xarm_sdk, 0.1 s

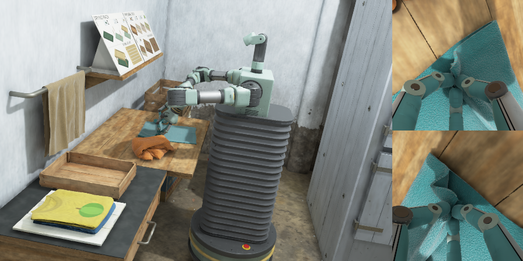R 532 -94 842, 47 6 -88, -86 -18 -47, 8, tips 0 -20 143, 2 -2 146, -13 0 145. L 506 100 840, 47 6 -88, 88 7 47, 4, tips 0 5 146, 9 -7 146, -9 -8 142. Base. Camera 112 1998 1593, 9 -93 -35, -98 -14 11
right.set_servo_cartesian([531.9, -93.6, 841.9, -151.7, -1.7, -79.1])
right.set_gripper_position(46)
right.move_thumb(0.0, -19.7, 143.4)
right.move_index(2.2, -2.2, 145.8)
right.move_middle(-12.7, -0.3, 145.2)
left.set_servo_cartesian([505.6, 100.3, 839.7, 151.7, -1.1, 95.0])
left.set_gripper_position(22)
left.move_thumb(0.0, 5.2, 146.0)
left.move_index(9.5, -7.1, 146.1)
left.move_middle(-9.5, -8.3, 141.9)
base.move(0.0, 0.0, 0.0)

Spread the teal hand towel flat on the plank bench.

right.set_servo_cartesian([527.3, -94.8, 834.9, -151.5, -2.1, -79.1])
right.set_gripper_position(136)
right.move_thumb(0.0, -1.4, 133.9)
right.move_index(-29.5, -16.9, 116.8)
right.move_middle(20.4, -11.9, 120.3)
left.set_servo_cartesian([500.8, 100.3, 832.9, 151.1, -1.2, 95.0])
left.set_gripper_position(124)
left.move_thumb(0.0, -19.6, 128.5)
left.move_index(-20.9, 12.1, 120.5)
left.move_middle(9.9, 5.8, 126.3)
base.move(0.0, -0.1, 0.0)
